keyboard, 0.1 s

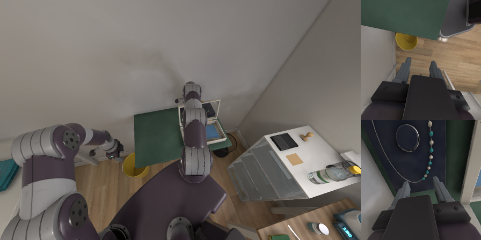R 61 802 667, 2 100 -2, 24 -3 -97, 62. L -364 722 255, 1 100 0, 24 -1 -97, 50. Base. Camera 846, 0 81 58, 100 0 0

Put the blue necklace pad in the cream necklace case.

R> d14 w6 i1
